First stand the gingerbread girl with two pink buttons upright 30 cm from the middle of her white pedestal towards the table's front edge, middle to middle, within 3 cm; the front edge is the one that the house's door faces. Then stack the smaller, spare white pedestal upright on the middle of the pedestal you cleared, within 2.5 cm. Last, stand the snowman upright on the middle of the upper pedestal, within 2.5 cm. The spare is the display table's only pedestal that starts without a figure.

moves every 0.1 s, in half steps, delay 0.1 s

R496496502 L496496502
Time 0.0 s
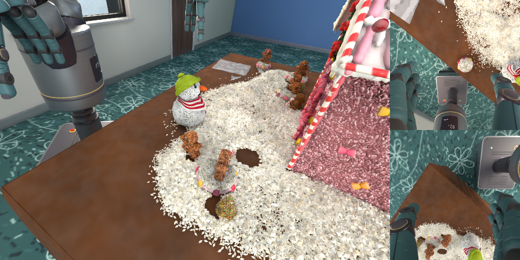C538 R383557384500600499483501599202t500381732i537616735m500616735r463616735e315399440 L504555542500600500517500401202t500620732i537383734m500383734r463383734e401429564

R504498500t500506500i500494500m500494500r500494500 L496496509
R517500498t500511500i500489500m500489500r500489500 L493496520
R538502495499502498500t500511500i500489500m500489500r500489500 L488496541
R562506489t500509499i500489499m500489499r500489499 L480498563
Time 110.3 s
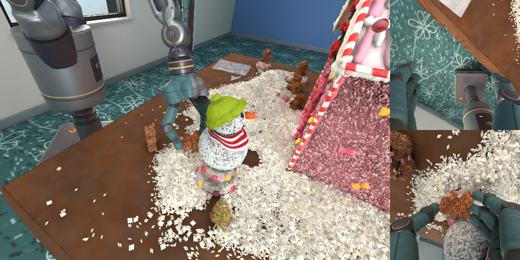C538 R501614382519593470585499552078t500442732i537558735m500549734r463556735e429445449 L482555618499600500516500401202t500620732i537383734m500383734r463383734e383417601

R411498471505496504500
R412498468505496504500
R415498462505498504500
R421498452505498504500
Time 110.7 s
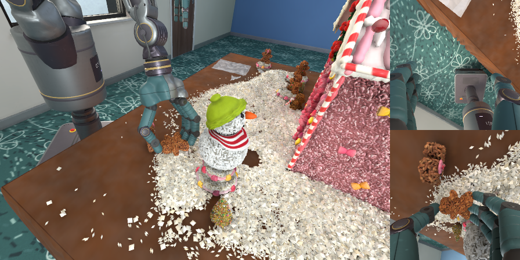C538 R481614375518594472584500555078t500443732i537558735m500549734r463556735e418437437 L482555618499600500517500401202t500620732i537383734m500383734r463383734e383417601

R434498438505498504500
R446500427505498504500
R464500417504496503500
R478502414504496503500
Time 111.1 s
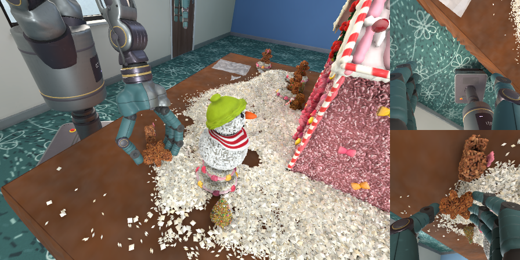C538 R470615360517595475582500557077t500443732i537558735m500549734r463556735e409437422 L482555618499600500516500401202t500620732i537383734m500383734r463383734e383417601

R488504411t500506499i500495499m500497500r500495499
R492510415503498501500
R494528435
R496544455
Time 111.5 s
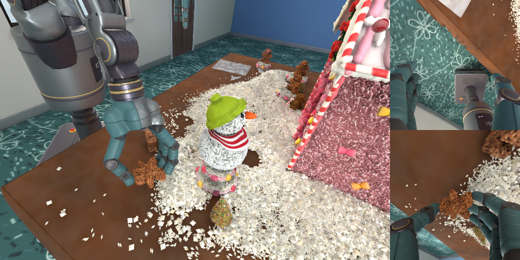C538 R468619342515596478581501558077t500443732i537557734m500548734r463555735e404445407 L482555618500600500516500401202t500620732i537383734m500383734r463383734e383417601

R497542481
R497528495498500496500
R500514504
R497510504i500496500
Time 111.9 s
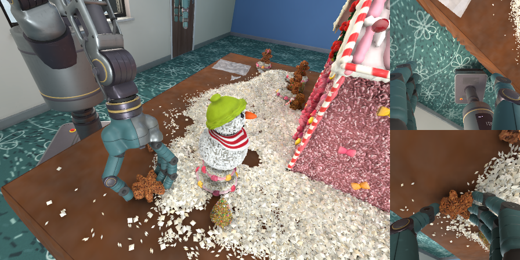C538 R468627339516596478581500558076t500443732i537557734m500548734r463555734e406451403 L482555618500600500516500401202t500620732i537383734m500383734r463383734e383417601

R497504504t500500499i500501500m500505500r500501500
Rt500489500i500511501m500517501r500511500
Rt500482500i500517501m500520501r500518500
Rt500481500i500519501m500522500r500517500
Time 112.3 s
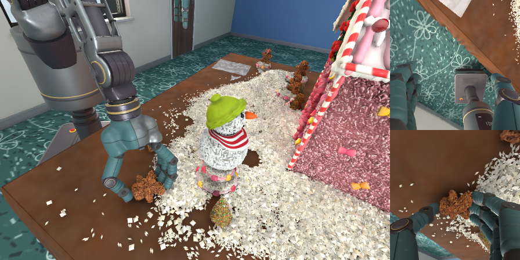C538 R467627339517596478581499558097t500435732i537560734m500560735r463564735e405451402 L482555618500600500517500401202t500620732i537383734m500383734r463383734e383417601

Rt500488500i500518500
Ri500515500
Ri500512500
Rm500501500
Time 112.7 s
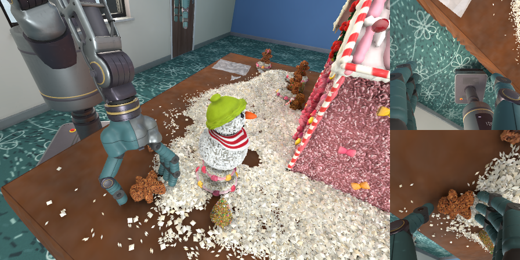C538 R468627339517596478581499558122t500424732i537576734m500574735r463573734e405451402 L482555618500600500517500401202t500620732i537383734m500383734r463383734e383417601

hold
Ri500503500
R500502504i500502501
Ri500501501
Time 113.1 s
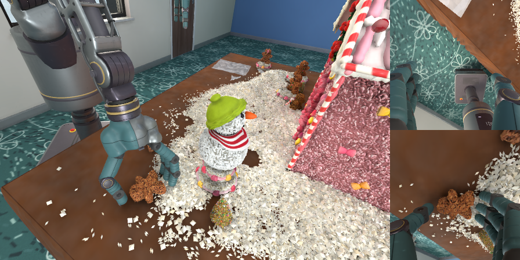C538 R468627339517596478581499558122t500424732i537578734m500574735r463574734e405451401 L482555618500600500517500401202t500620732i537383734m500383734r463383734e383417601

Ri500500501
hold
Ri500500501
Ri500499501
hold
Ri500498500
Ri500498500
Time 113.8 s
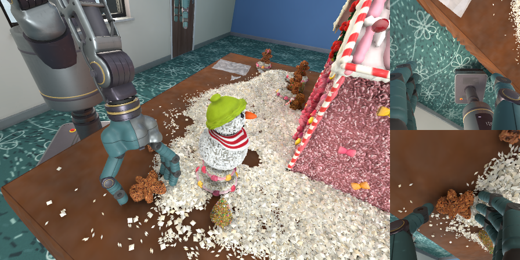C538 R468627339517596479581498558122t500424732i537576735m500574735r463574734e404451401 L482555618500600500516500401202t500620732i537383734m500383734r463383734e383417601

hold
Ri500497500
hold
Ri500497500
Ri500496500
hold
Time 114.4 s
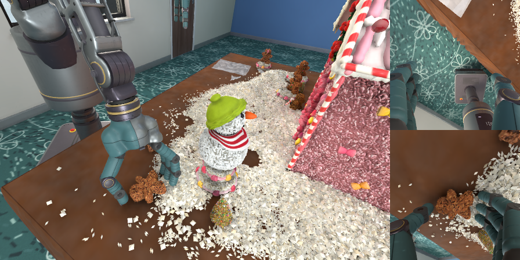C538 R468627339517596479581498558122t500424732i537576734m500574735r463574734e404451401 L482555618500600500517500401202t500620732i537383734m500383734r463383734e383417601

Ri500496501
Ri500496501
Ri500495501
hold
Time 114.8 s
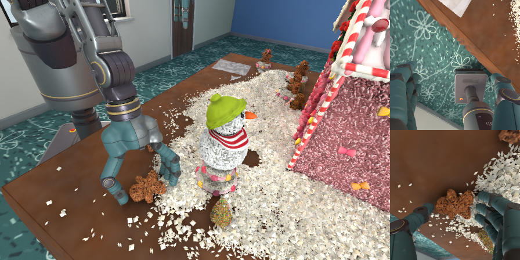C538 R468627339517596479581498558122t500424732i537575734m500574735r463574734e404451401 L482555618500600500516500401202t500620732i537383734m500383734r463383734e383417601

hold
hold
hold
Ri500495500
hold
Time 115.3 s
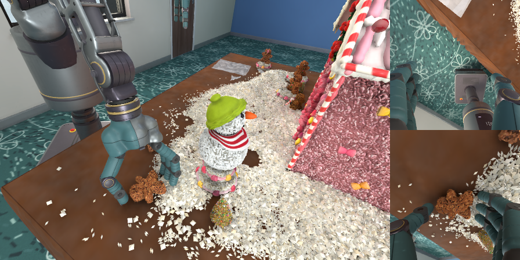C538 R468627339517596479581498558122t500423732i537575735m500574735r463574734e404451401 L482555618500600500516500401202t500620732i537383734m500383734r463383734e383417601

hold
Ri500495501
hold
hold
hold
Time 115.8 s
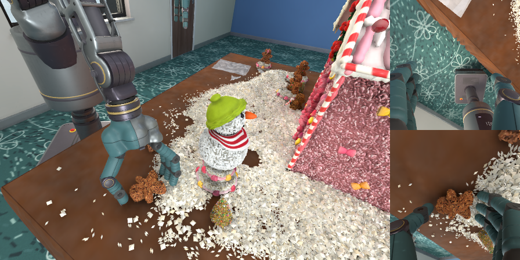C538 R468627339517596479581498558122t500423732i537573735m500574735r463574734e404451401 L482555618500600500516500401202t500620732i537383734m500383734r463383734e383417601

hold
Ri500496500
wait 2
Ri500497500
hold
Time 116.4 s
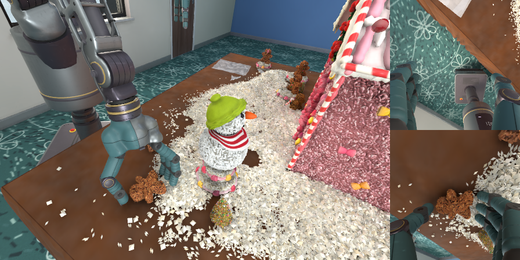C538 R468627339517596479581498558122t500423732i537573735m500574735r463574734e404451401 L482555618500600500516500401202t500620732i537383734m500383734r463383734e383417601

hold
hold
Ri500498501
hold
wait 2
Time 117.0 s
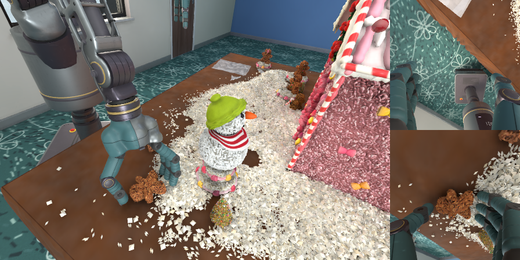C538 R468627339517596479581498558122t500423732i537573735m500574735r463574734e404451401 L482555618500600500516500401202t500620732i537383734m500383734r463383734e383417601

hold
hold
Ri500498500
hold
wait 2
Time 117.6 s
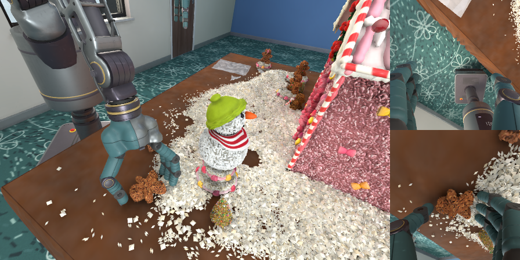C538 R468627339517596479581498558122t500423732i537573734m500574735r463574734e404451401 L482555618500600500516500401202t500620732i537383734m500383734r463383734e383417601

hold
hold
Ri500499500
hold
hold
hold
hold
Ri500498501
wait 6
Ri500499501
hold
hold
Ri500499500
hold
